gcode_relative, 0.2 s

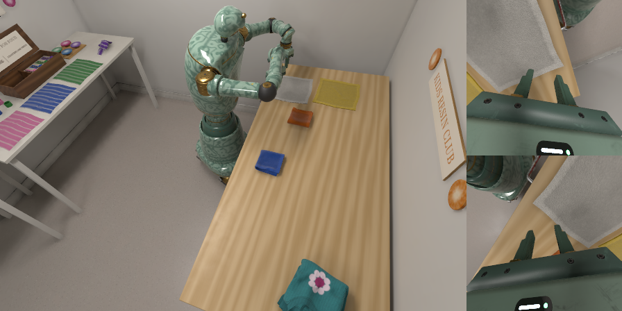R 393 50 906, 1 0 -100, 60 80 0, 40. L 390 274 911, -2 -4 -100, -80 59 0, 43. Base. Camera 660 -1176 1894, -27 54 -80, 94 34 -8

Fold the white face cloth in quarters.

T1 G91 G1 X-15.3 Y16.8 Z-10.0 A-0.1 B-0.1 C-5.9 S40.4
T2 G91 G1 X-15.1 Y12.2 Z-14.8 A1.8 B-1.2 C-6.4 S42.7
